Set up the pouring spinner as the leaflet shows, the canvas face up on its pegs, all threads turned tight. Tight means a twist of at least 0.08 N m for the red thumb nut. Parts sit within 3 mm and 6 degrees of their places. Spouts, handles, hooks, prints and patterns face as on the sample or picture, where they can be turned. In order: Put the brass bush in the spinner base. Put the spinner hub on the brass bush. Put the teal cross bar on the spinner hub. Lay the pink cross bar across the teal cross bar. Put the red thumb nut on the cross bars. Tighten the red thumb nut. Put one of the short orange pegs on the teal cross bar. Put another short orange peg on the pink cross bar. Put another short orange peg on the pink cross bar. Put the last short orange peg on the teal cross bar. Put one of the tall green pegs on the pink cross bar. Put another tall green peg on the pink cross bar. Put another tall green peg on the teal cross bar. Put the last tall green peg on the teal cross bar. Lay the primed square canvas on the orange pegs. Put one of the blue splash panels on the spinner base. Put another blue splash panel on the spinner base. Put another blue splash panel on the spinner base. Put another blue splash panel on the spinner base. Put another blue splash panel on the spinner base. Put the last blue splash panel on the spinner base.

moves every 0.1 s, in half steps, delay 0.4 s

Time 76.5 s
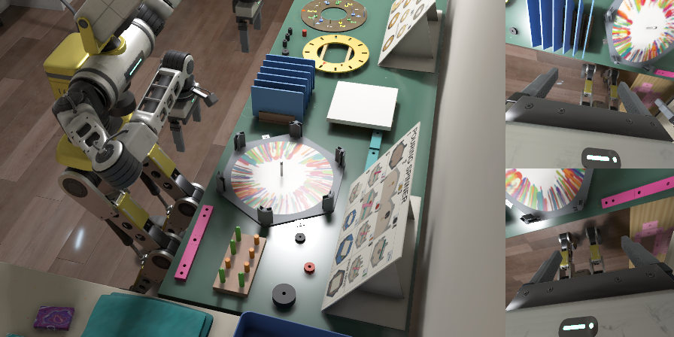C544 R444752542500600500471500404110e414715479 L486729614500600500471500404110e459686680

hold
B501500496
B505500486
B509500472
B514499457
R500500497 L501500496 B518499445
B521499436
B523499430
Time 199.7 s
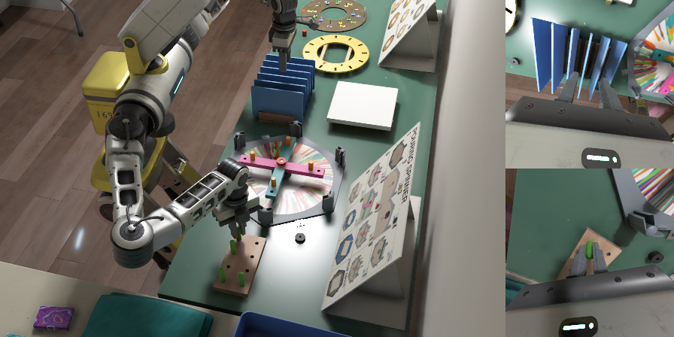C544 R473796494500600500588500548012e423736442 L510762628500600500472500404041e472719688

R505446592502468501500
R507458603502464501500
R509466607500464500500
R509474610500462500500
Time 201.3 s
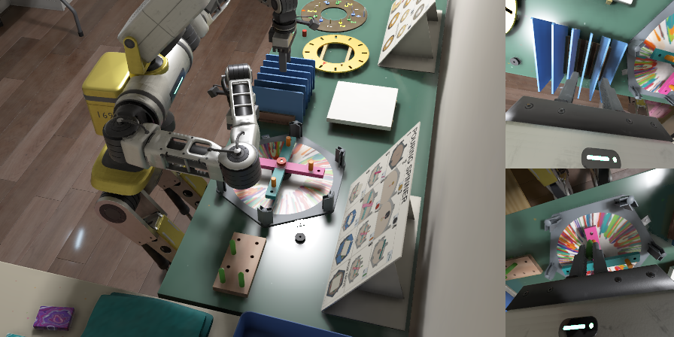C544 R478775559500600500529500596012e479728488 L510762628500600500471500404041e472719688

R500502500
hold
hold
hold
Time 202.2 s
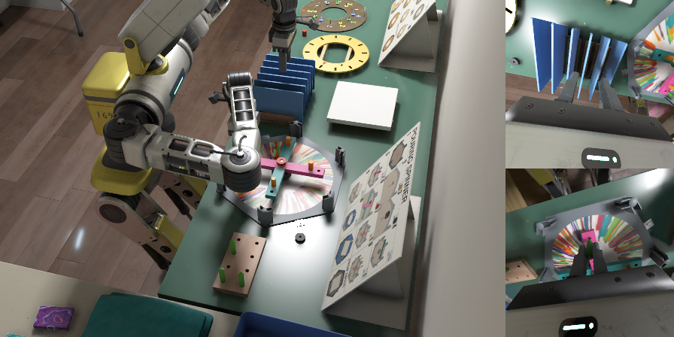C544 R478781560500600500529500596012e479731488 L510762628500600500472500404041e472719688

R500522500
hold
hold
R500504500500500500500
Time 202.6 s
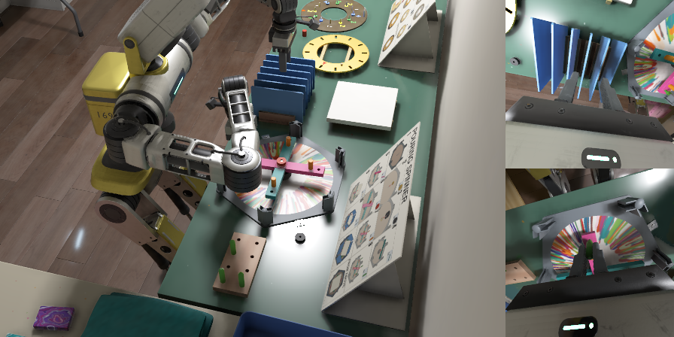C544 R477785560505600498528500596012e480732489 L510762628500600500472500404041e472720688

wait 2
R498510499498500499500
R498518499500500497500
R498524499500500497500e500504497
R498528499500500497500
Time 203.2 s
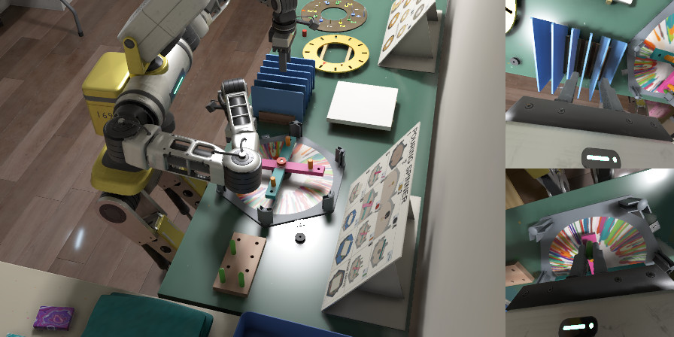C544 R477787560506600498528500596012e480734489 L510762628500600500472500404041e472719688

R498530499
R498534499499500502500
hold
hold
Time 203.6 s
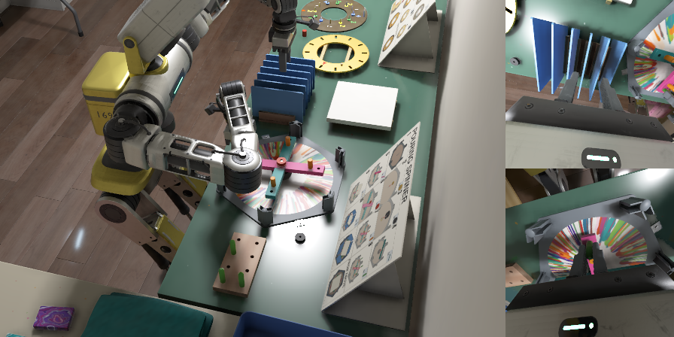C544 R477789560508600498528500596012e480734489 L510762628500600500471500404041e472719688

hold
hold
R500520497501500506500
R500506497501500508500
R500494497501500511500
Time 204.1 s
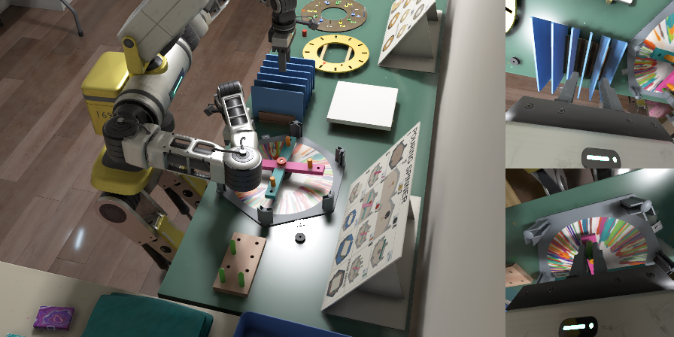C544 R477789560511599497528500596012e480733490 L510762628500600500471500404041e472719688

R501482496503500512500
R502476497503500512500
R503476500504500508500
R502484501502500504500
hold
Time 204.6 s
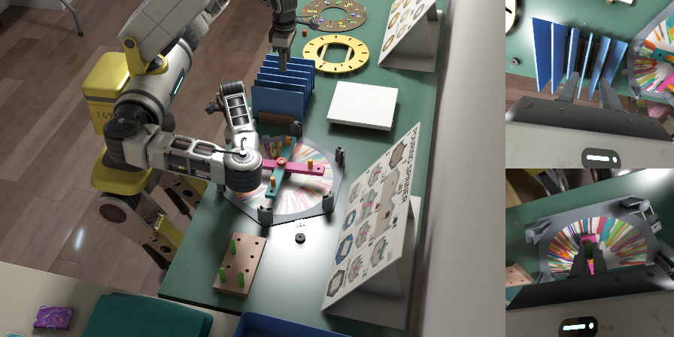C544 R477788560507600498528500596012e480733489 L510762628500600500472500404041e472720688

R500496500
hold
hold
R500500500
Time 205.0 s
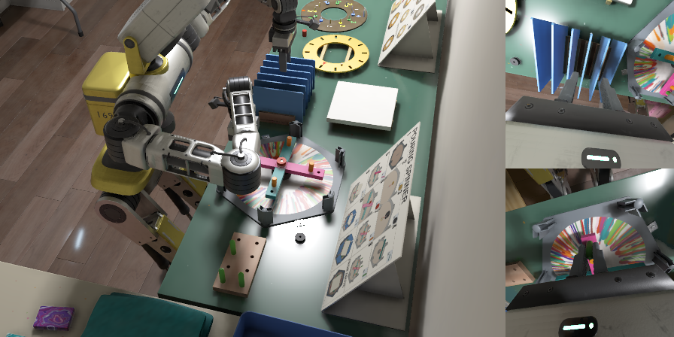C544 R478785560500600500528500596012e479733488 L510762628500600500472500404041e472719688

R500506500
R500510500
R500512500500500500519
R500508500
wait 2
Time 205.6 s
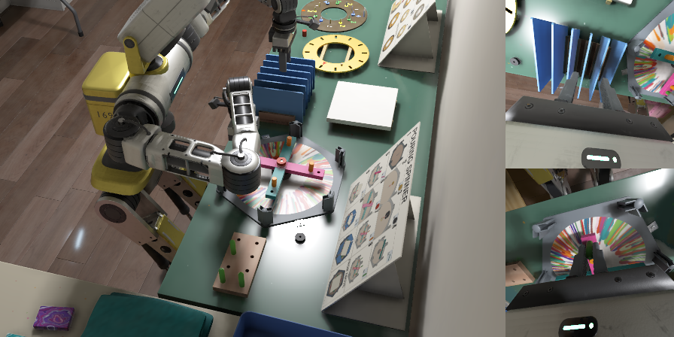C544 R478785560500600500528500596012e479733488 L510762628500600500471500404041e472719688

hold
R500488500
R500470497
R500446490
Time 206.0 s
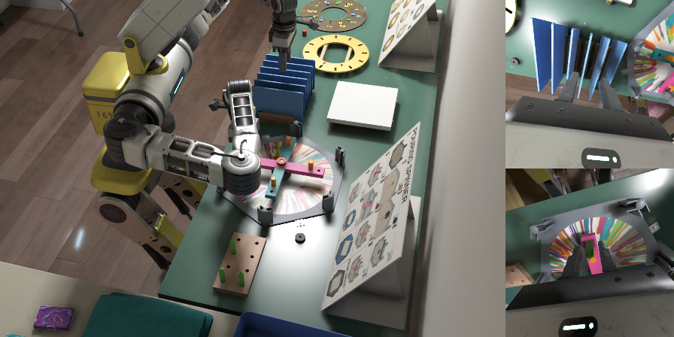C544 R478786560500600500528500596031e479734488 L510762628500600500471500404041e472719688

R500428477
R499430449
R496444419
R497462399
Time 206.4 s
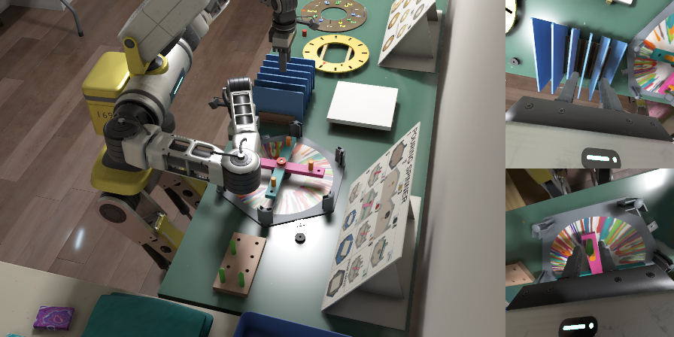C544 R478784560500600500528500596031e479732487 L510762628500600500472500404041e472719688

R497476392
R497488389
R497494389
R497500389
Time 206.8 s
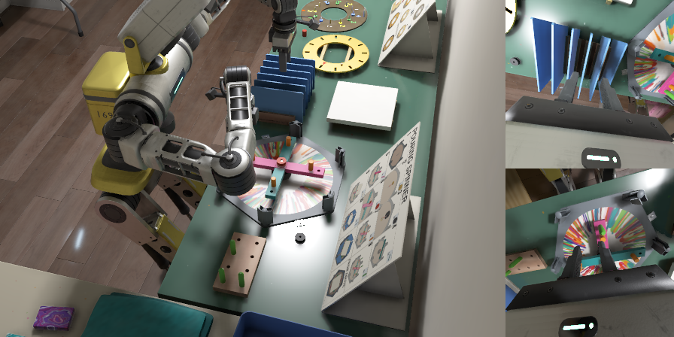C544 R478770549500600500528500596031e474725478 L510762628500600500472500404041e472719688

R497504389
R497510389
R497512389
R497514389
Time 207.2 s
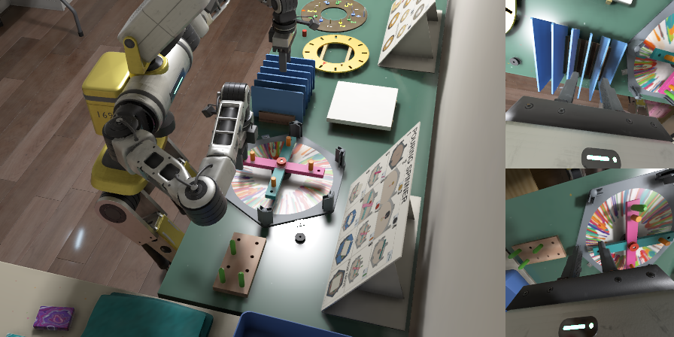C544 R477766526500600501528499596031e457726458 L510762628500600500472500404041e472719688

R497518392
R497522392
R497526392
R496532394
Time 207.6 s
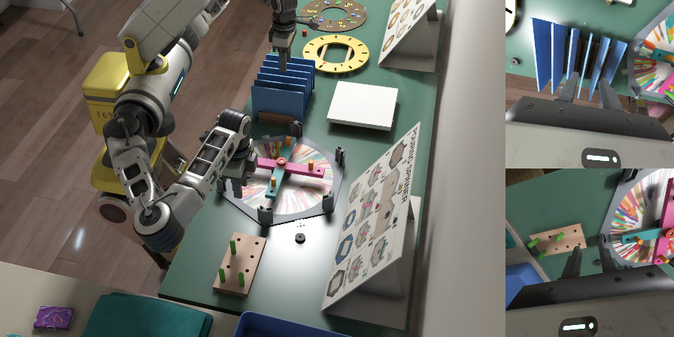C544 R476768502500600501528499596031e435729445 L510762628500600500472500404041e472719688

R497536399
R499540416
R499540436
R499534462
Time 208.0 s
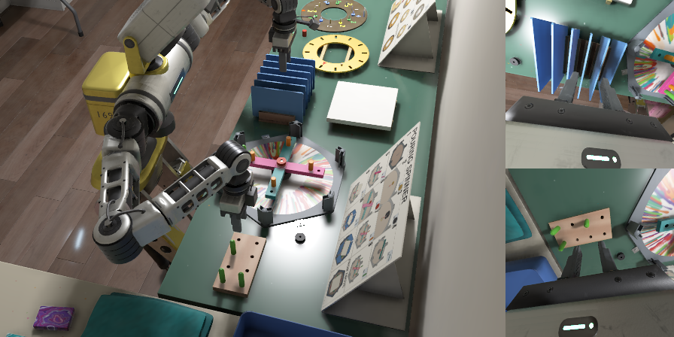C544 R476772479500600501528499596031e415730441 L510762628500600500472500404041e472719688

R499526482
R501516496
R500508500
hold
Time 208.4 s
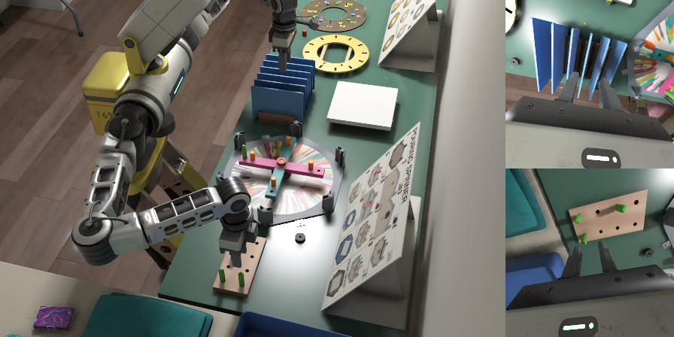C544 R475780461500600500528500596031e406731441 L510762628500600500472500404041e472719688

R500502500
hold
hold
hold
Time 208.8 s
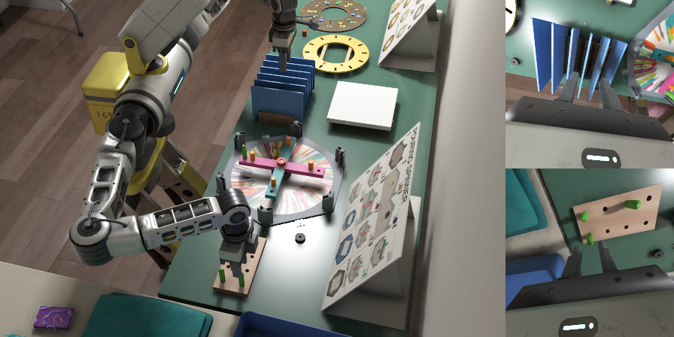C544 R475784458500600500528500596031e405731441 L510762628500600500472500404041e472719688

R502510501
R502522501499502502500
R502538501
R502546501
R500542500
R500530500
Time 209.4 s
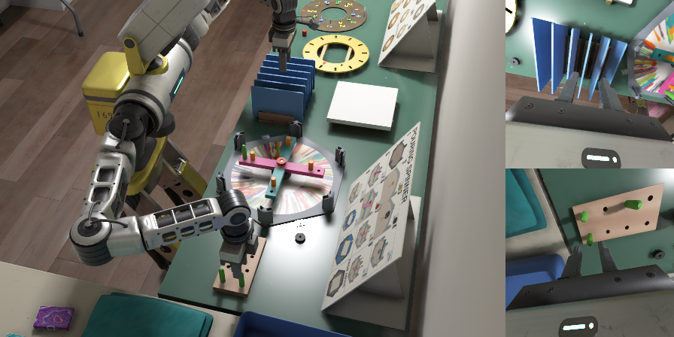C544 R475786459500600500528500596031e405731441 L510762628500600500471500404041e472719688

R500516500
hold
hold
R498500499500500500469
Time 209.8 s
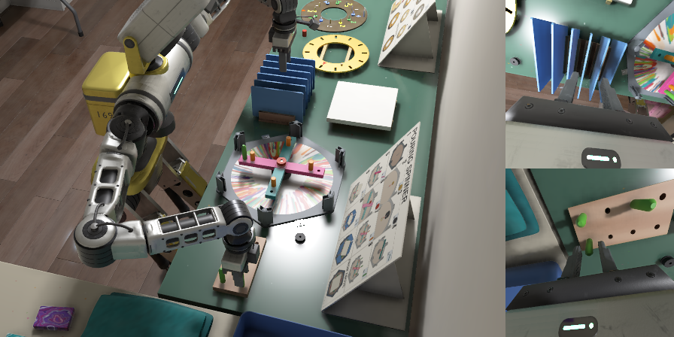C544 R476795459499600500529501596031e406733441 L510762628500600500471500404041e472719688

hold
hold
hold
R500496500
R502486501
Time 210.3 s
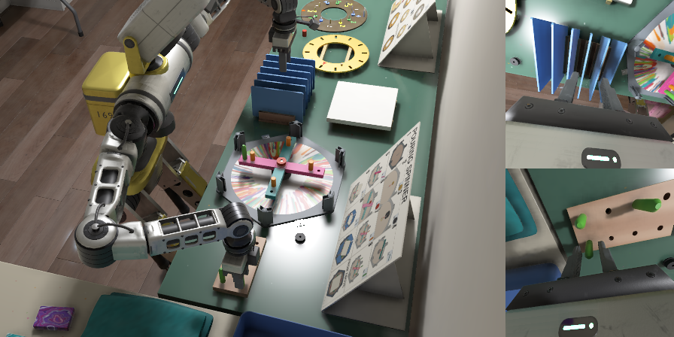C544 R476796459500600499529501596022e406733441 L510762628500600500472500404041e472719688

R504470505
R513448520
R526432542e535492497
R540434563e561494499
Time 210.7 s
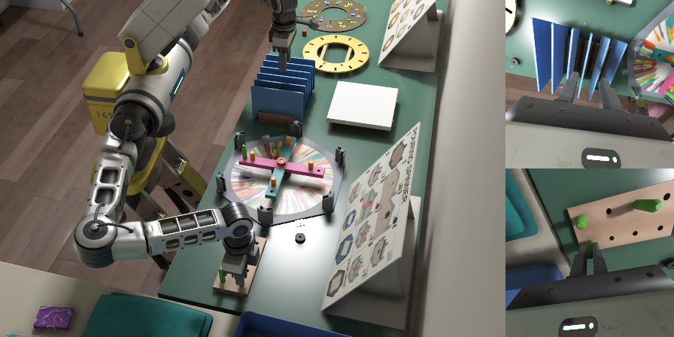C544 R476795459500600500529501596012e406733441 L510762628500600500472500404041e472719688

R550446579e580500504
R554460587e597500511
R556466591
R558472592
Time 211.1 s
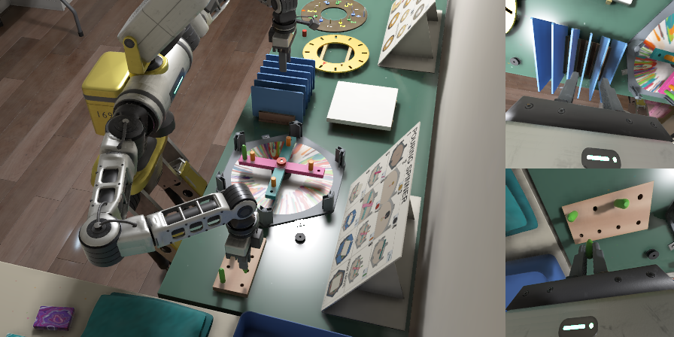C544 R479784465500600499529501596012e410732441 L510762628500600500471500404041e472719688

R560478593
R561482595
R561486595
R561488595
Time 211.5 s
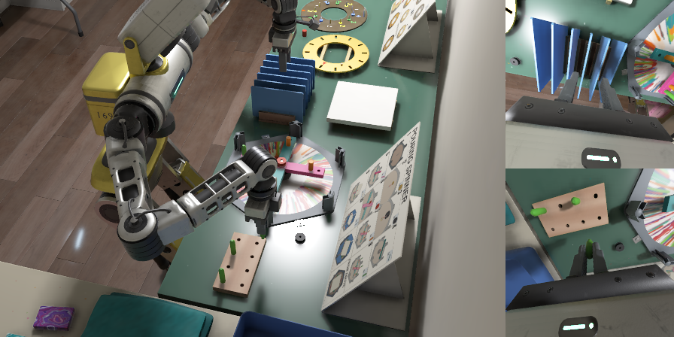C544 R491775483499600499529501596012e429731443 L510762628500600500472500404041e472720688

R558492595
R558494595
R560498596
R561500595
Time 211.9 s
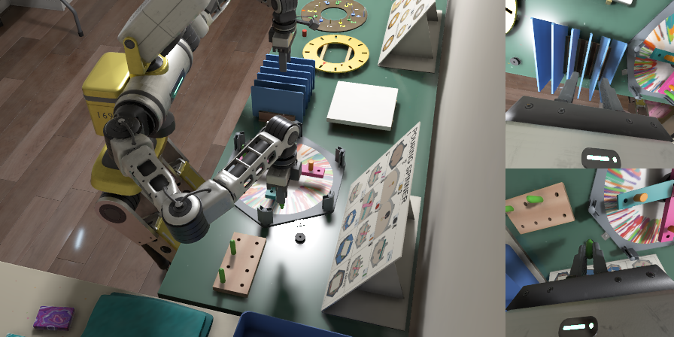C544 R504771503499600499529501596012e451731453 L510762628500600500472501404041e472720688

R560502593
R558508589
R552514583
R537524556
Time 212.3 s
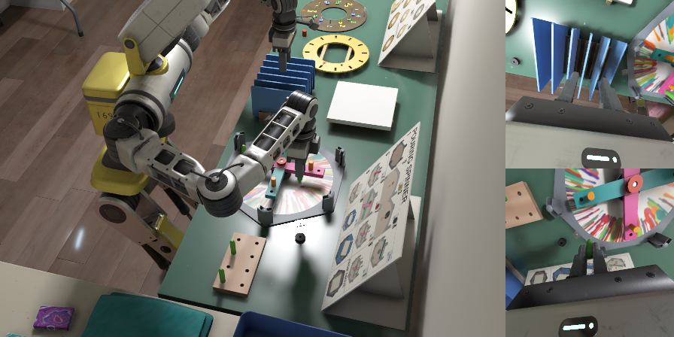C544 R516770524499600499529501596012e468730469 L510762628500600501472501404041e472720688

R521530531
R509536512
R503534502
R500524500
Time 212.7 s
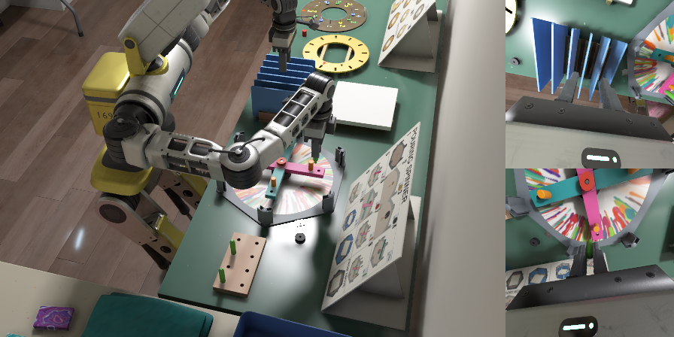C544 R527772542499600499529501596012e479729488 L510762628500600500472500404041e472720688

R500512497
hold
hold
R500500500
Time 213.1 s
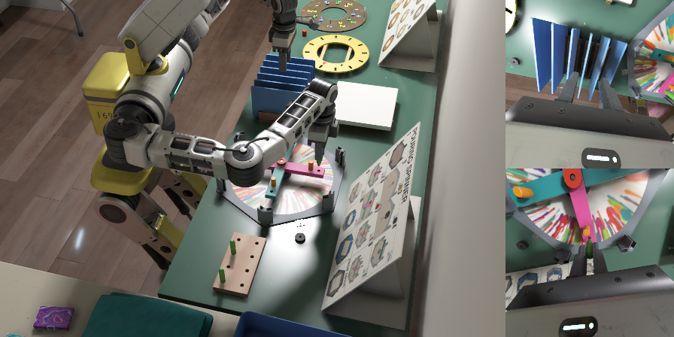C544 R529780545499600499529501596012e481732492 L510762628500600500471500404041e472720688

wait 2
R503506500502500504500
R503514500504500508500
R503522500504500508500
R501526498
R500526500
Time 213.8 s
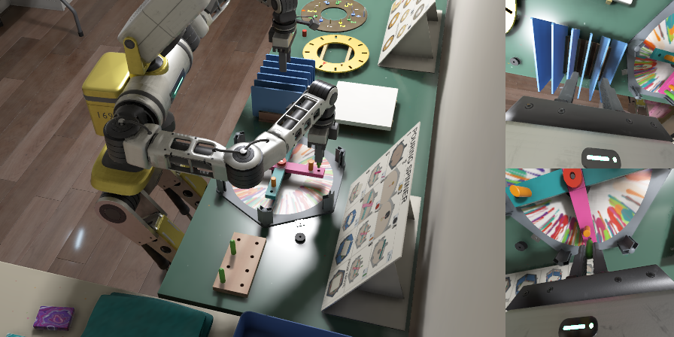C544 R529780545500600499529501596012e481733492 L510762628500600500472500404041e472720688

R500522500
hold
R500510500
hold
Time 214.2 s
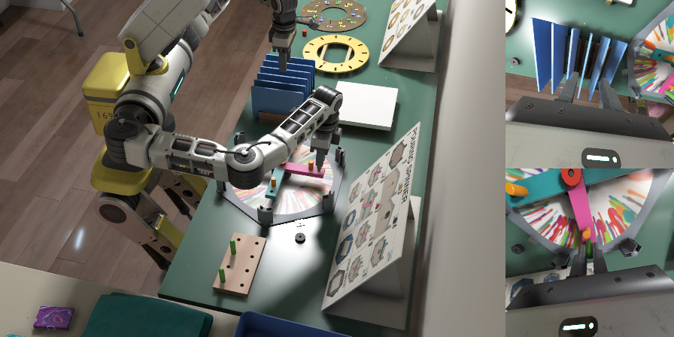C544 R530784544495600502529500596012e481735493 L510762628500600500472500404041e472720688

hold
R500514500500500503500
R500522500
R501530498502500504500
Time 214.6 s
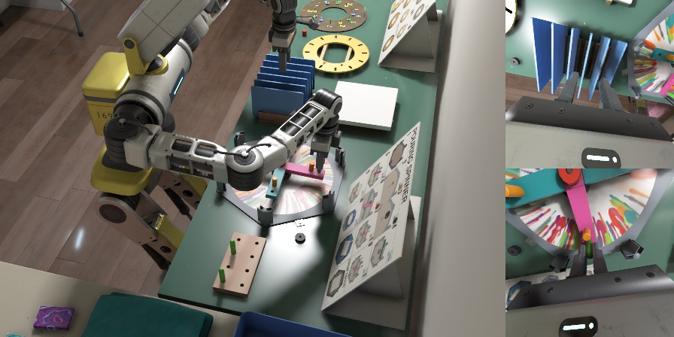C544 R530786545495600502529500596012e481736493 L510762628500600500471500404041e472720688

R501534498502500504500
R501534498
R501536498499500502500
R500536497
hold
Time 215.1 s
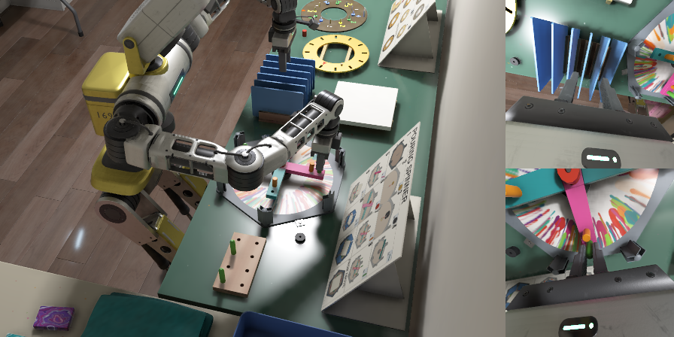C544 R530788545494600502528499596012e481737494 L510762628500600500472500404041e472720688

hold
R500522497
R500510497498502496500
R497496498496502492500
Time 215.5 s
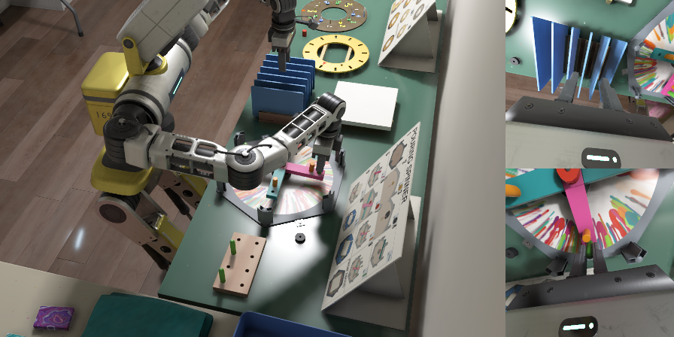C544 R530789545492600503528499596012e481738495 L510762628500600500472500404041e472720688

R497484498496500489500
R498478499496500489500
R497476500498500493500
R497484500500500497500
hold
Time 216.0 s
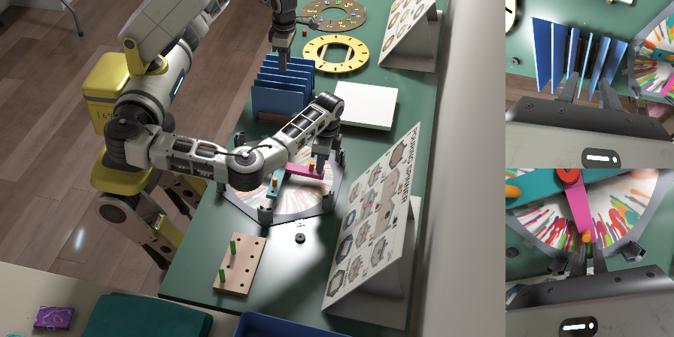C544 R530788545494600502529499596012e481737493 L510762628500600500472500404041e472720688

R500496500
hold
hold
R500502500
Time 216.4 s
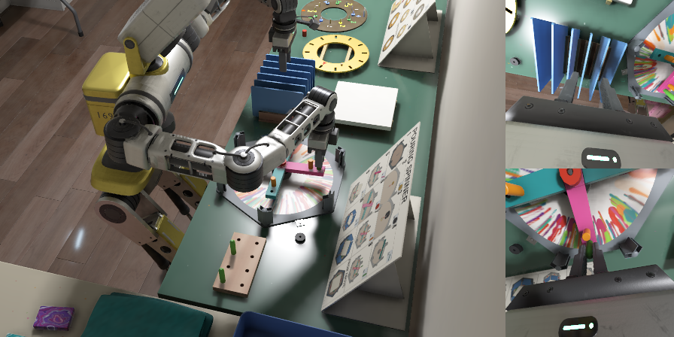C544 R529785545500600500529500596012e481735491 L510762628500600500472500404041e472720688

R500506500
R500510500
R499512502500500500520
R499510502
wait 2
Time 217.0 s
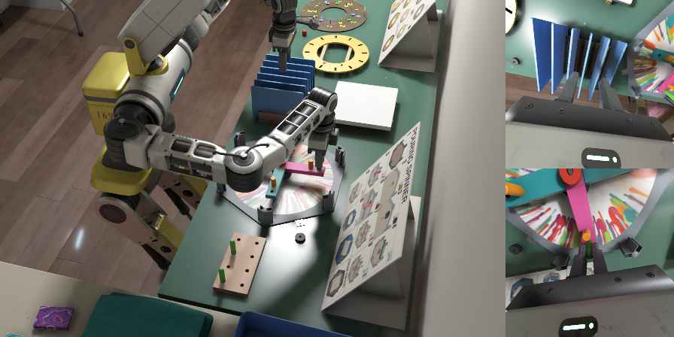C544 R530785544500600501529500596012e481735491 L510762628500600500471500404041e472720688

hold
hold
hold
hold
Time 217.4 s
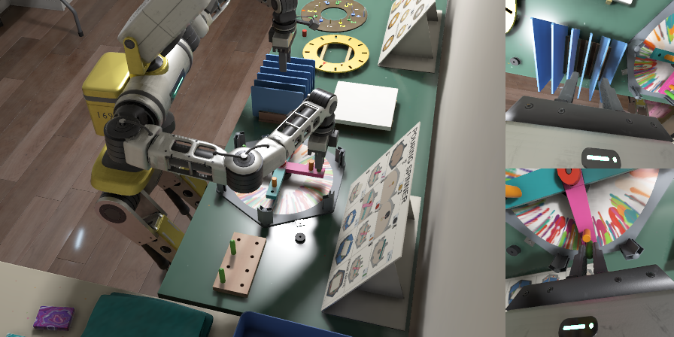C544 R529787545500600500529500596012e480736491 L510762628500600500471500404041e472720688

R500498500
R500486500
R500472497
R495454494500498500500
R487440487500494500500
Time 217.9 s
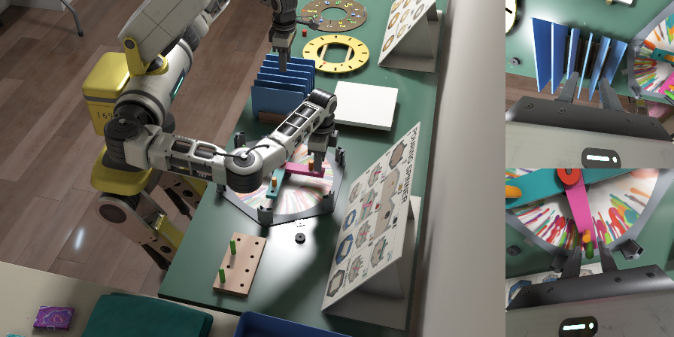C544 R529787545500600500528500596032e480736491 L510762628500600500472500404041e472720688

R466442466500482500500
R445454443500472500500
R432472428500466500500
R427482424500462500500
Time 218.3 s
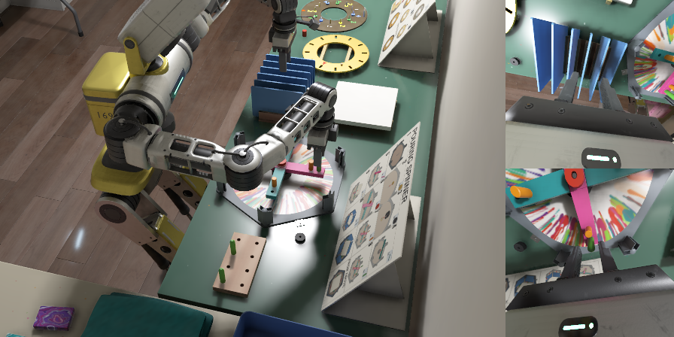C544 R529779544500600500528500596032e480733491 L510762628500600500472500404041e472720688

R424490425499462502500
R424496425499462502500
R426502423499462502500
R426506423500462503500
